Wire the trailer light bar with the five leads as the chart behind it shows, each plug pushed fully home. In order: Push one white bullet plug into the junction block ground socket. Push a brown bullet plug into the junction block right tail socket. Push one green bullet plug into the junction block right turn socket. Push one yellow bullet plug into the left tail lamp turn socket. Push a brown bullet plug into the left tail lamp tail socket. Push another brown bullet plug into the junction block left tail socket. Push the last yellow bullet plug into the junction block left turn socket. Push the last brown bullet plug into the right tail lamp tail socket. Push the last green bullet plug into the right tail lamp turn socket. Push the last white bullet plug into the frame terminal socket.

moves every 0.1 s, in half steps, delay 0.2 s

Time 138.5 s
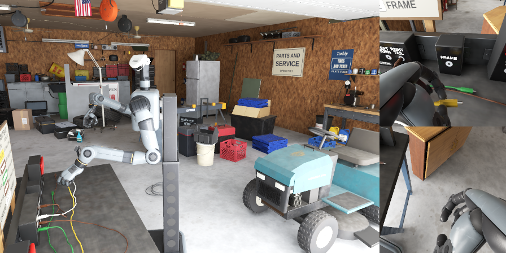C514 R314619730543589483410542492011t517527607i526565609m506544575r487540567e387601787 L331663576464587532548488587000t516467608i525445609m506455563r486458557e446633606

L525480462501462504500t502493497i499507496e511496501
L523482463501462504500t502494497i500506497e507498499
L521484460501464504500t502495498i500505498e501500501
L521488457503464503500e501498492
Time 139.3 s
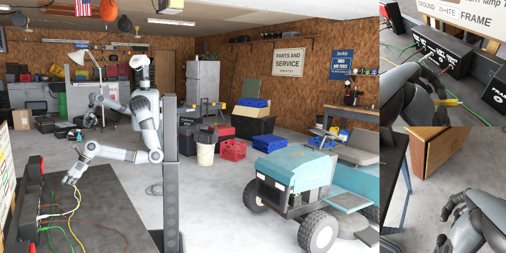C514 R314619730543589483410542492011t517527607i526565609m506544575r487540567e387601787 L340654557445583509496486599000t516467608i525445609m506455563r486458556e449632605

L513512443501464504500e481504488
L513516440503464503500e470506497
L511520437503462503500e463508501
L509522438501462504500e462508499
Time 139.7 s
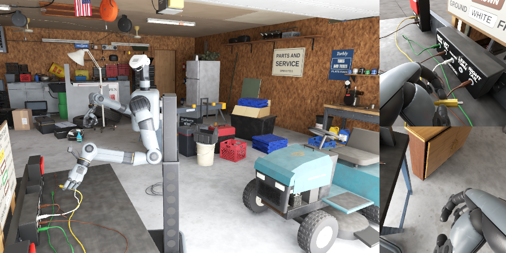C514 R314619730543589483410542492011t517527607i526565609m506544575r487540567e387601787 L344656545441581495469483594000t516467608i525445609m506455563r486458556e446632604

L509524438501464504500t502494497i500506497
L505528439501464504500t502495498i500505498
L490536450501468504500t502494497i500506497
L475544463501474504500t502492497i500507496
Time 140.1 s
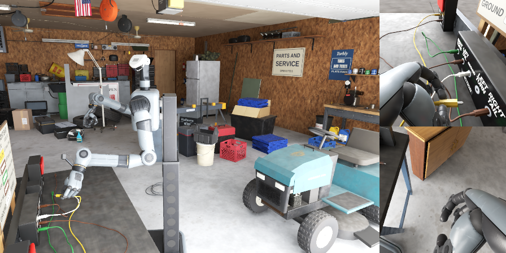C514 R314619730543589483410542492011t517527607i526565609m506544575r487540567e387601787 L346660531442579480445480581000t516467608i525445609m506455563r486458556e438634603

L467546475500480503500t502491496
L468540483500484500500t502490496i499508495
L481522490500490500500t502489495i499509494
hold
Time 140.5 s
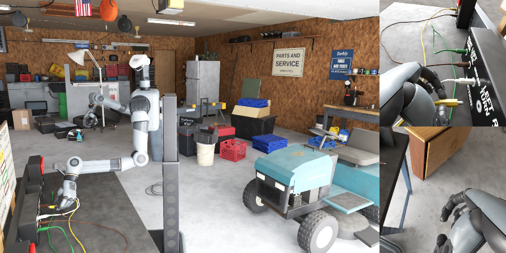C514 R314619730543589483410542492011t517527607i526565609m506544575r487540567e387601787 L342670521445578469431478568000t516467608i525445609m506455563r486458556e426635602

Lt502491496i499508495
Lt502494498i499505497r500499500
Lt503495498
hold
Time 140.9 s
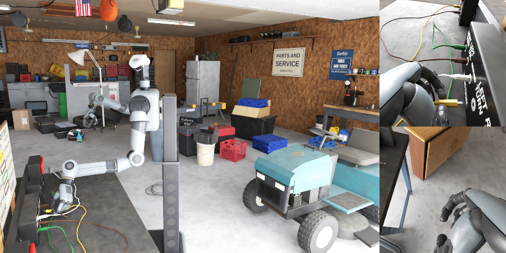C514 R314619730543589483410542492011t517527607i526565609m506544575r487540567e387601787 L339672520446577467428477565000t516467608i525445609m506455563r486458556e422634601

Lt502495498
hold
L500500500
L495502497
